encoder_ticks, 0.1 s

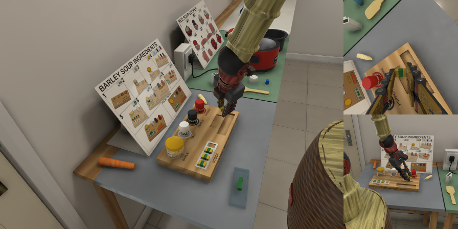R joints 19 -2 55 104 -73 22 -1, 434 -247 95, 11 -43 -90, -76 55 -36, 23. Torso joints 256. Camera 343 437 618, 32 -72 -62, -94 -34 -9
2268,2025,2678,3233,1216,2303,2031,23,256

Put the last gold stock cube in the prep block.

2247,2136,2488,3348,1361,2228,1775,13,256
